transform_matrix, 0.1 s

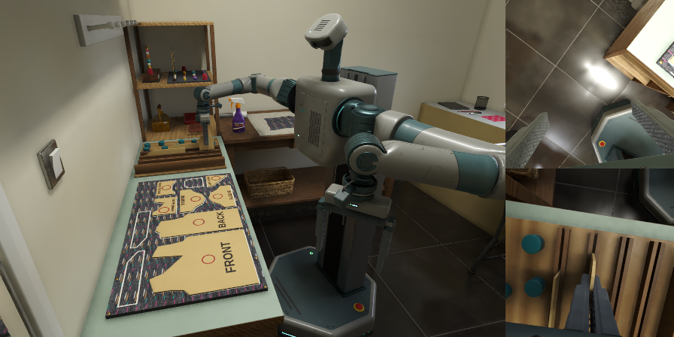R 376 -598 72, 0 0 -100, 19 98 0, 3. L 334 511 173, 0 0 -100, 57 -82 0, 128. Base. Camera 760 949 679, -35 -83 -44, -92 39 -1
right matrix: -0.981 0.193 0.000 0.376 0.193 0.981 0.000 -0.598 0.000 0.000 -1.000 0.072; gripper: 0.003
left matrix: 0.821 0.571 0.002 0.334 0.571 -0.821 0.000 0.511 0.001 0.001 -1.000 0.173; gripper: 0.128
base: 0.000 0.000 0.000

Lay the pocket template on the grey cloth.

right matrix: -0.966 0.257 -0.001 0.380 0.257 0.966 0.001 -0.585 0.001 0.001 -1.000 0.125; gripper: 0.000
left matrix: 0.821 0.571 0.002 0.334 0.571 -0.821 -0.002 0.511 0.000 0.002 -1.000 0.173
